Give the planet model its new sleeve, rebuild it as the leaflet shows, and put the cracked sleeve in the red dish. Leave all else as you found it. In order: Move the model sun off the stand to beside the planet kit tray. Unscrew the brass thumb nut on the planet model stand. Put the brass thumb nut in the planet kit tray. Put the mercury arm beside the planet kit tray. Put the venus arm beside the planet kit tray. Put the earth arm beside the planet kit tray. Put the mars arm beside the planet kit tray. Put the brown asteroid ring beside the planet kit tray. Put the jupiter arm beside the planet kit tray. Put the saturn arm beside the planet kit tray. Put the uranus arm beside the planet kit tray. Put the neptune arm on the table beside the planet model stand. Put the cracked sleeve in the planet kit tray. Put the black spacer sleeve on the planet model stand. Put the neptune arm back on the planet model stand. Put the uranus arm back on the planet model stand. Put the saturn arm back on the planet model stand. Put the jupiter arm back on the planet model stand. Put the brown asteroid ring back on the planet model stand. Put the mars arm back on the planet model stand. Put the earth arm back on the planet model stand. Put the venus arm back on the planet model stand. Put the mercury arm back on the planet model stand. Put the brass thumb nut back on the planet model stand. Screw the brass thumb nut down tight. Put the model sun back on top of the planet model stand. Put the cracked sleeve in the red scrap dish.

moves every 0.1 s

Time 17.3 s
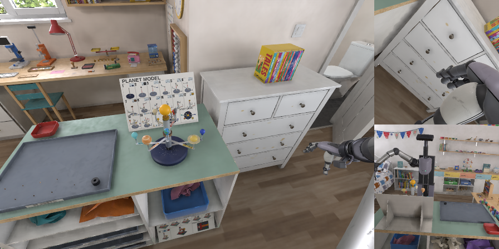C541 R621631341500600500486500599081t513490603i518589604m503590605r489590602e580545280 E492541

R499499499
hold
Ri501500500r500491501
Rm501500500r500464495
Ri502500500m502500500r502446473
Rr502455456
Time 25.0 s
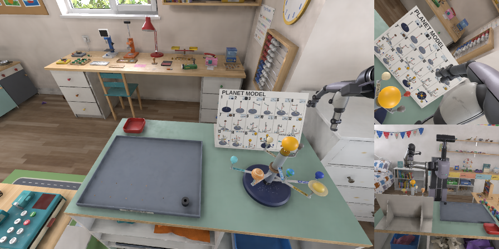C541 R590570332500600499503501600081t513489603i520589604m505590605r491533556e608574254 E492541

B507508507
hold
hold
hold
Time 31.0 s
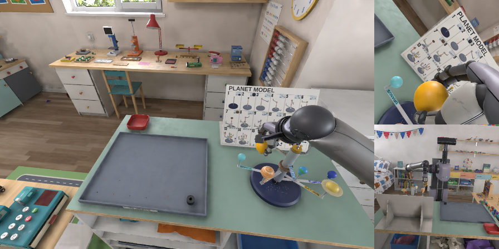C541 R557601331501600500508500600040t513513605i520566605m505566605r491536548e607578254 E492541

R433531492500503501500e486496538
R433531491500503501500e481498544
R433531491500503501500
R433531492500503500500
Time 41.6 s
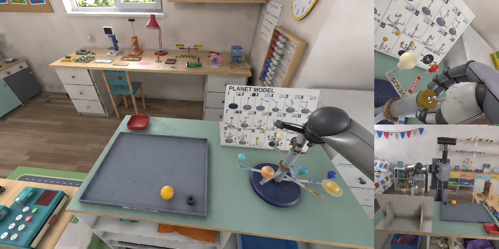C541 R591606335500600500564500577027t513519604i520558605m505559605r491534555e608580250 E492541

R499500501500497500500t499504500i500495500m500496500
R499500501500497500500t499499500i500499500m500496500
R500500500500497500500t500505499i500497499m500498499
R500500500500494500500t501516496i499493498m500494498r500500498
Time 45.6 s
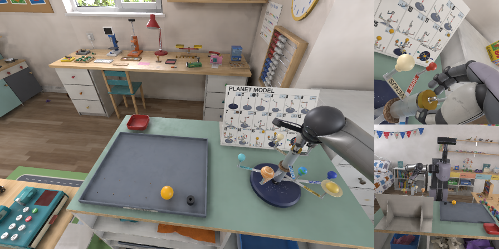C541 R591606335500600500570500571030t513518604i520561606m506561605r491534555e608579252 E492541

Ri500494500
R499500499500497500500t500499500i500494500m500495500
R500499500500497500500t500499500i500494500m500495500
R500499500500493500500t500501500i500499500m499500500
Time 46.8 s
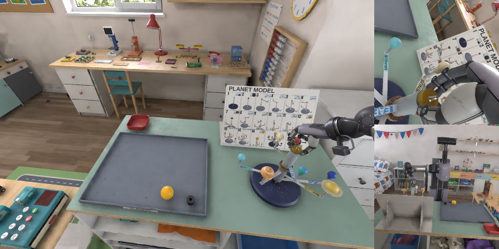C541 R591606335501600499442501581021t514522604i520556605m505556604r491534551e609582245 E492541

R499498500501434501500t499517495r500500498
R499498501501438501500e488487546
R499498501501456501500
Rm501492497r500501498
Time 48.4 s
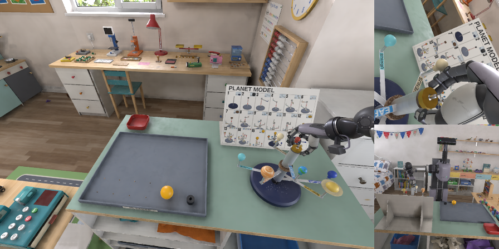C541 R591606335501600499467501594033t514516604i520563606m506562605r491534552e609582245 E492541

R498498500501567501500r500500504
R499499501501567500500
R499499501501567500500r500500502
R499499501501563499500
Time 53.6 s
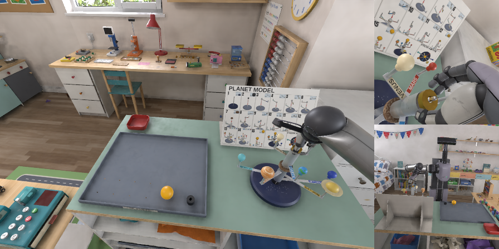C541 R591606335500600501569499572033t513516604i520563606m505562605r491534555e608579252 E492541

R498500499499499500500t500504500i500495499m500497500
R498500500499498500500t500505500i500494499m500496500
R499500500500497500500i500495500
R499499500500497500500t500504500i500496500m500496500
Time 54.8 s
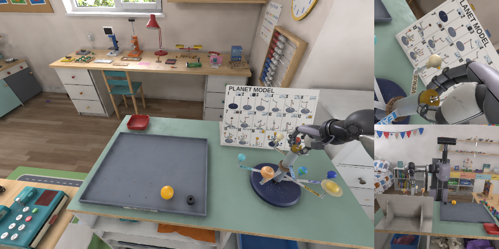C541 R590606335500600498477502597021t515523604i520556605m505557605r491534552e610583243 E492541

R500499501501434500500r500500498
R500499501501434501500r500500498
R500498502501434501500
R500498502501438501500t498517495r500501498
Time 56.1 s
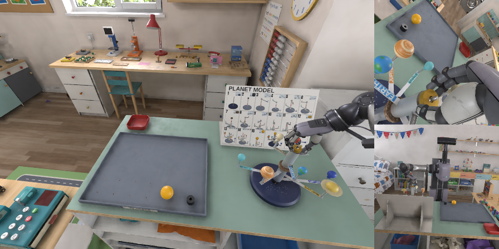C541 R591606335500600500406500533023t515521604i521556605m505557605r491535547e606577258 E492541

R499499500500561500500t500498500i500503500m500504500
R498499499500565500500t500497500i500503500m500504500
R498498500501566501500i500503500m500502500
R498498500501566500500m500501500
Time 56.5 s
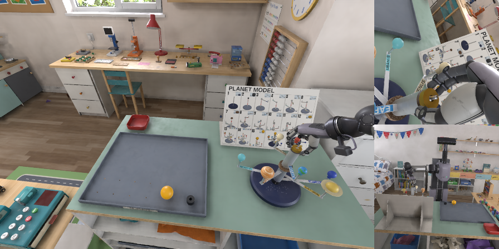C541 R590606335501600499456501590030t515518604i521560605m504561605r491535548e609583245 E492541

R498499500501567500500t499498500i499502500r500499504
R499499500501567500500t498499500m501501500
R499499501501567500500t498499500r500499505
R500499501501564500500r500499504
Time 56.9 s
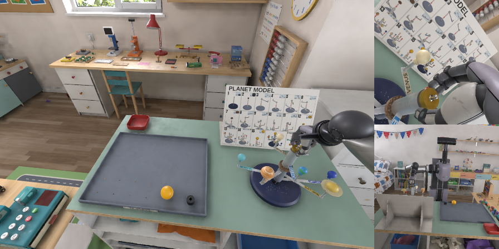C541 R590606335500600499536501593032t514517604i520562605m505562605r491534552e609583245 E492541

R499499501501545499500
Rr500500502
R499499500
R500499499500501500500i500501500
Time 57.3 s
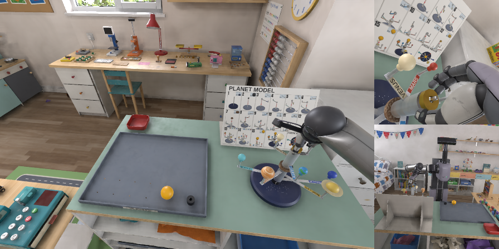C541 R590606335500600500569500572033t513517604i520562605m505562605r491534555e608579251 E492541

hold
Rt499504500i500497500m500497500
R499499500500499500500t499505500m500496500
R499500500500498500500i500496500
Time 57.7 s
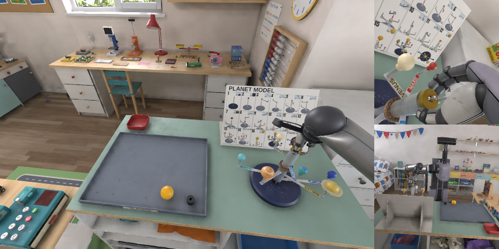C541 R590606335500600500569500572028t513519604i520560605m505560605r491534555e608579251 E492541

R499500500500497500500t500504500i500496500m500496500
R499500500500497500500t500499500i500496500m500496500
R499499500500497500500i500496500m500501500
R499499500500494500500t500504499i499500500m500499500
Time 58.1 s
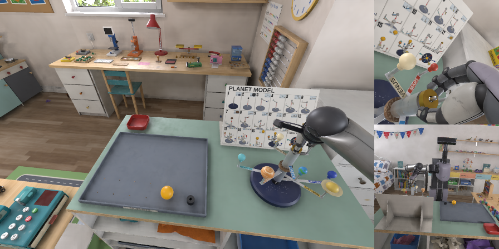C541 R590606335500600500566500575025t512519605i520557605m505557605r491534555e608580251 E492541

R499499499499476500500t501513497i499497499m500496499r500500498
R499499499499455500500t501516496i499495498m500494498
R500499499500440500500t501513497m500494498r500500497e504510474
R500499500501436501500t500513496i499493498m500492497
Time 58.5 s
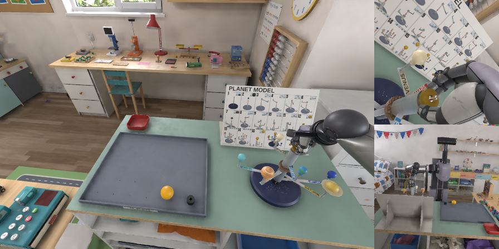C541 R590606335500600498527501596022t513522604i520557605m505558605r491534553e609583245 E492541

R499499500501435501500t500515496i499492498r500500498
R499499500501435501500t500517495i499491498m500491497r500500498
R499499501501434500500t500518495r500500498
R499499501501434500500r500500498
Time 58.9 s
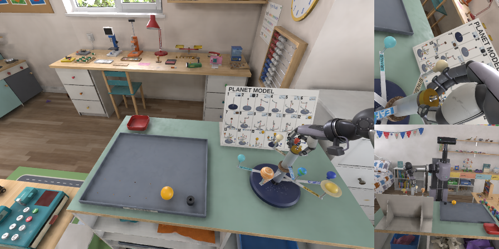C541 R590607335500600499449501586021t513523604i520556605m505557605r491534551e609583246 E492541

R499499501501434500500r500501498e492483541
R499499500501438501500
R498498501501456501500
Rr500501498
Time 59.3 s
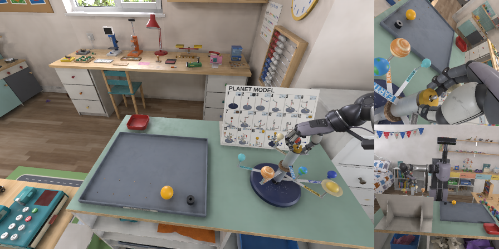C541 R591606335499600500404499530021t514522604i520556605m505557605r491535549e605576259 E492541

R498499500
hold
R498499500
Rt499514496i499493498m500493498
Rt499505499i500498499m500498499
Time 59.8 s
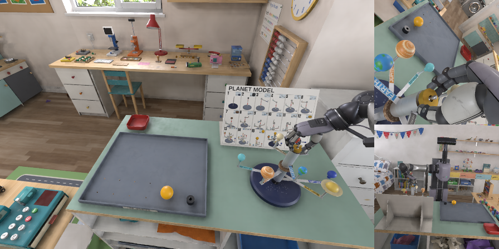C541 R590606335499600500403499524021t514522604i520556605m506557605r491536547e605576260 E492541

R498499500500505499500t500499500i500501500m500501500
R498499500500521499500t500498500i500502500m500502500
R499499500500540500500t500497500i500504500m500504500
R499500499500552500500t500497500i500504500m500504500
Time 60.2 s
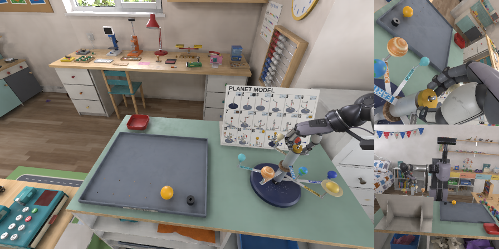C541 R590606335501600500411501545027t514519605i520558605m506559605r491536547e607578255 E492541

R499499499500556500500
R498499499500557500500t500498500r500499501
R498499500500557500500m500501500r500499504
R499499500501557501500t499499500i500501500r500498505e503504485
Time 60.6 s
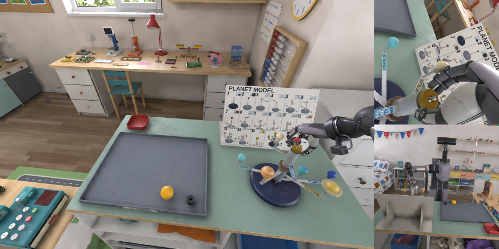C541 R590606335501600499461501592032t514517605i520561605m506562605r491535548e609583244 E492541

R499499500501557500500r500498505
R499499500501558500500r500499505
R499499501501558500500
R499499501501558500500
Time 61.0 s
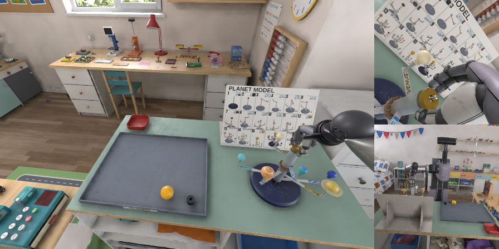C541 R590606335500600499531501595033t513516605i520562605m506562605r491533554e609582245 E492541

R499499501501554500500
R499499500501538499500
hold
R499499499500506500500
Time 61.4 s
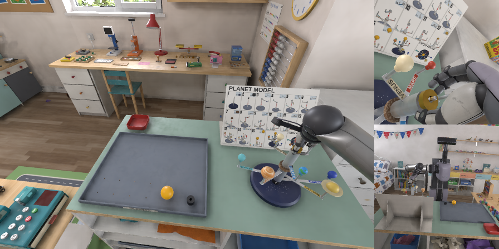C541 R591606335500600501573499568033t513516605i520562605m506562605r491533555e608579252 E492541

R499499499
hold
Rt500505500i500497500m500496500
R499500500499499500500t500506500i500496500
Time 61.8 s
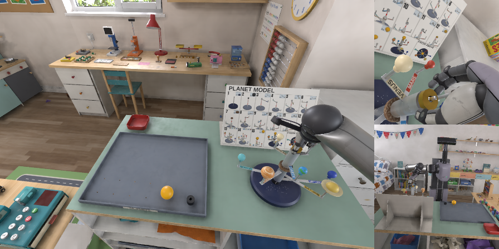C541 R590606335500600500574500567030t513518605i520561605m506560605r491533555e608579253 E492541

R499500500499498500500m500495500
R499500500500497500500t500505500i500496500m500495500
R499499500500497500500t500500499i500496500m499500500
R499499500500497500500m500501500
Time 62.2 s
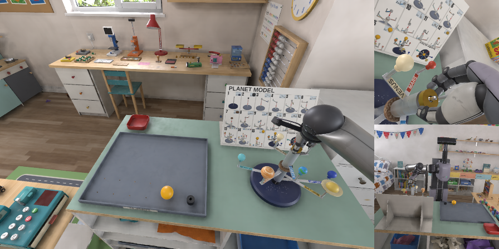C541 R590606335500600500572500570025t513520605i520557605m505558605r491533555e608579252 E492541

R499499500500494500500t500503499i500501500m500499499
R499499499500476500500t500511498i499498499m500495499r500500499
R499499499500455500500t501517497i499495499m500492498r500500497
R500499499500440500500t500512497i499495499m500494498
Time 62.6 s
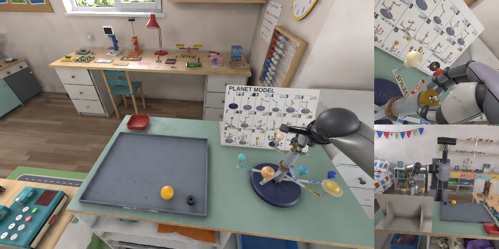C541 R590606335500600499543501590022t514523604i520557605m505558605r491534553e609581248 E492541

R500499500501435500500t500513497i499494499m500493498
R500499500501434500500t499514496i499493498m500492497r500500498
R500499500501434501500t499516495i499492498m500491497r500500498
R500499501501434501500t499518494m499490496r500500498
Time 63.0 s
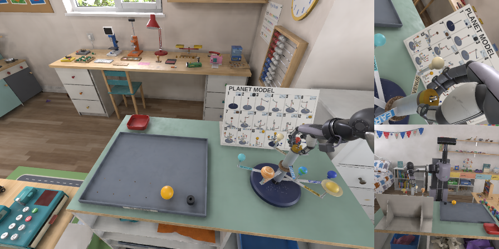C541 R591606335500600499464501593021t514523604i520556605m506557605r491534551e609583243 E492541

R500499501501434501500t499519494i499491498r500500498
R499499501501434501500r500501498
R499499501501438501500r500501498
R499499501501457501500
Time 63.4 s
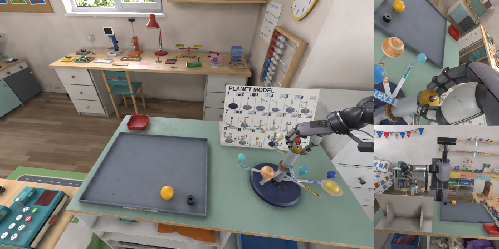C541 R591606335500600500409500541021t514523604i520556605m504557605r491534549e607578255 E492541

R498498501500478500500
R498499501500493500500t498519494r500501499
hold
hold
R498499501500501500500t498514496i499494498m501493498
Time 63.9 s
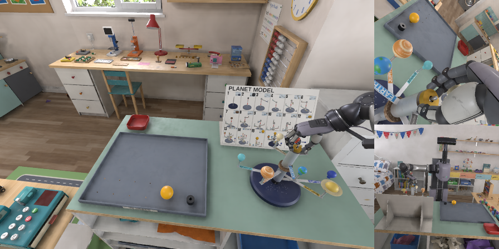C541 R590606335500600500405500530021t514523604i520556605m504557605r491535548e605576259 E492541

R498499501500506500500t499505499i500498499m500498499
R499499501500525499500t500499500i500501500m500501500
R499499501499546499500t500498500i500503500m499502500
R499499500500560500500t500497500i500504500m499503500
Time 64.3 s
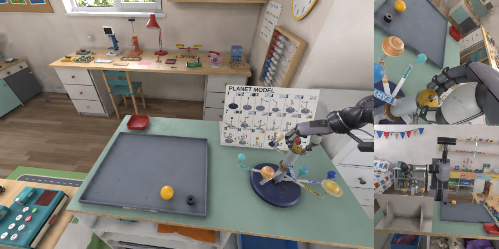C541 R591606335501600499416501554025t514520605i520558605m505558605r491535548e607579253 E492541

R498499499500565500500t501497500i500504500m500505500
R498499499501566500500t500496500i500504500m500503500r500499504e505512472
R498499500501567500500t499497500m501502500r500498505
R499499501501567500500r500498505
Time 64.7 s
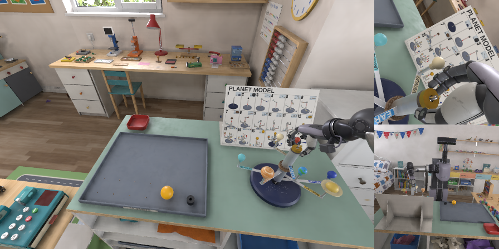C541 R590606335501600499482502598033t514517605i520562605m504562605r491534550e609584243 E492541

R499498501501567500500r500499504
R499498501501567500500t499500500r500500503
R499499501501563500500
R499499501501544499500
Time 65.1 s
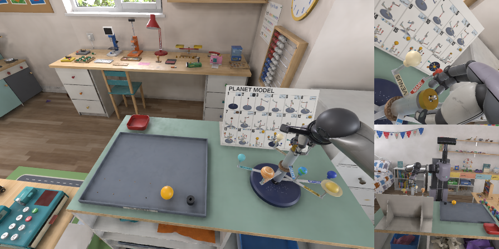C541 R590606335499600499559501581034t513516605i520563605m505562605r491533555e608580249 E492541

R499499500501523499500r500500501
hold
hold
hold
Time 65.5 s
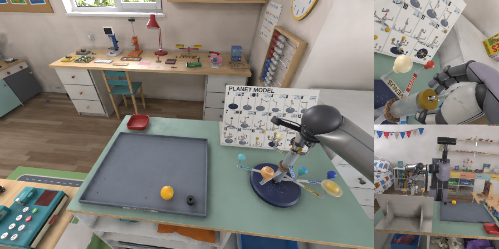C541 R590606335500600501574500567034t513516605i520563605m505562605r491533555e608579253 E492541

R499500500499498500500t500505500i500496500m500496500
Rt500506500
R499500500500497500500t500506500i500495500m500496500
R499499500500497500500t500505500i500495500m500496500
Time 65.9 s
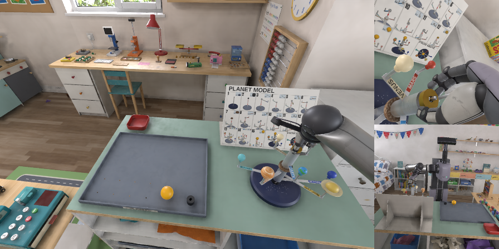C541 R590606335500600500573500569026t513520605i520559605m505559605r491533555e608579253 E492541

R499499500500497500500t500500499m500496500
R500499500500494500500m500501500
R499500500500476500500t500509498i499497499m500498499r500500499
R499499499500455500500t501518496i499495499m500495498r500500498
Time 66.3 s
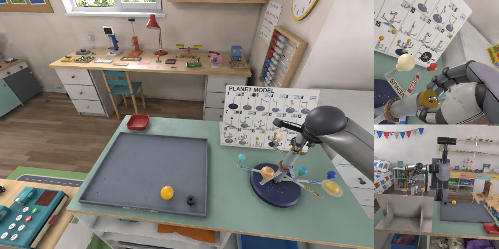C541 R590606335500600500564500577025t513520604i520556605m505558605r491533555e608580250 E492541

R499499498500440500500t501523494i498492498m500491497
R500498499500435500500t501520494r500500497
R500499501501434500500t500519494i499490497m500489496
R500499501501434501500r500500498
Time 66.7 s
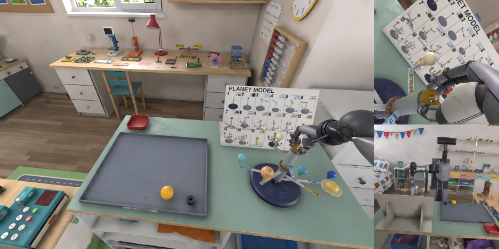C541 R590606335501600498493502600021t514523604i520557605m505558605r491534552e609584243 E492541

R500499501501434501500r500500498
R500498501501434501500
R499498501501434501500r500500498
R499498501501438501500
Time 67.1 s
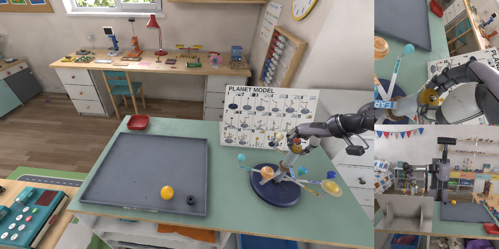C541 R591606334500600499423501564021t514523605i521556605m505557605r491534550e608580251 E492541

R498498501501457501500t499519494r500501498
R498498501501478501500
R498498501500493500500
hold
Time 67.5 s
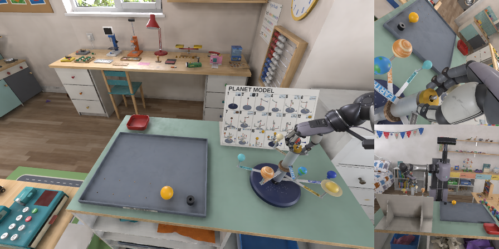C541 R591606335499600500405499530021t515523605i521556605m505557605r491534549e605576259 E492541

Rt497520493r500501499
Rt498515495i498493498m500493497
R498499501500501500500t499505499i499498500m500498500
R498499501500506500500t500499500i500501500m500501500r500499501
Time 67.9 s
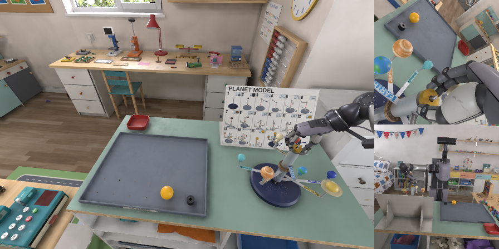C541 R591606335500600500405500530022t514522605i520556605m505557605r491535548e605576259 E492541

R498499500500525500500t500498500i501502500m500502500r500499501
R499499500500546499500t500498500i501504500m500504500
R499499500500560500500t500497500i500504500m500505500
R498498499500565500500t499496500i499504500m500503500r500500503
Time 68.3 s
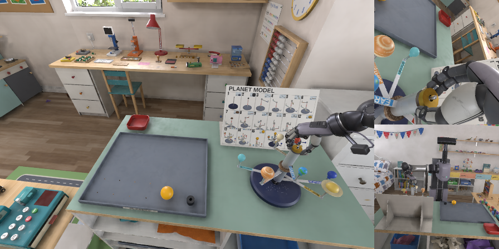C541 R591606335501600499428501570028t514519605i521560605m505561605r491534549e608581249 E492541

R498498500501566500500t499497500r500499505e505512473
R498499500501567500500
R499499500501567500500t499500500r500500504
R499499500501567500500
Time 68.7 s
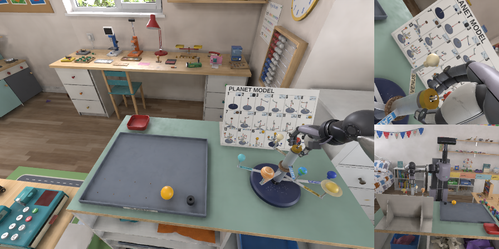C541 R590606334500600498502501600033t514516605i520562605m505562605r491534553e609584243 E492541

R499498501501567500500r500500502
R499499501501564500500
R499499501501544499500
R500499501500522499500
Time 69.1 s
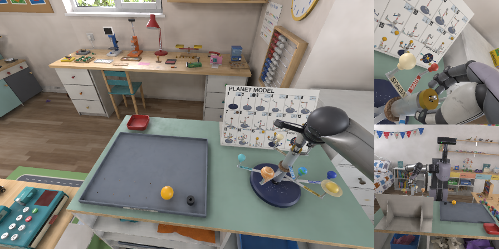C541 R590606335500600500570500572033t513516605i520562605m505562605r491534555e608579251 E492541

R500499500500507499500
hold
hold
R498500499500499500500t499505500i500496500m500496500
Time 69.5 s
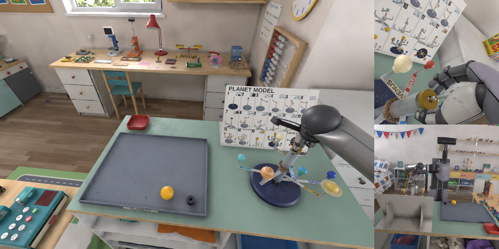C541 R591606335500600500574500567033t513516605i520562605m505562605r491534555e608579253 E492541

R499500500500498500500t499506500i500495500m500495500
R499499499500497500500t500506500i500495500
R499499500500497500500t500506500i500495500m500495500
R499499500500497500500t500501499i500495500m501500500
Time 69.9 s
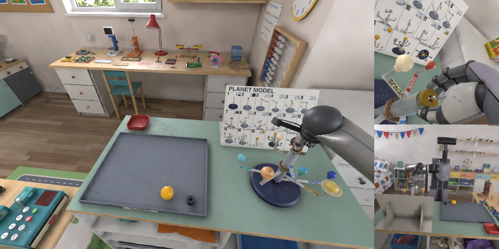C541 R590606335500600500572500570024t513521605i520557606m505558606r491534555e608579252 E492541

R499499500500494500500t500505498i499498499m500498499
R499499500499475500500t501513496i499496498m500495498r500501498
R499499499499455500500t502521494i499493498m499491497r500500497
R499499499500440501500t502521494i499491498m500491497
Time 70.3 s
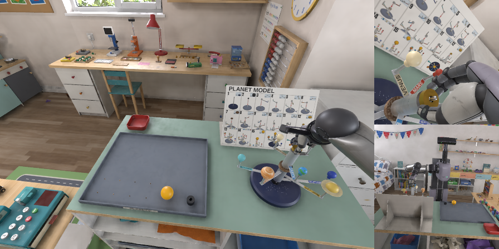C541 R590606335500600499543501590021t514523604i520556605m505557605r491534553e609581248 E492541

R500499499501436501500t501520494r500500498
R499499500501435501500i498490497m500490496r500500498
R499499501501435500500r500500498
R499499501501434500500r500500498
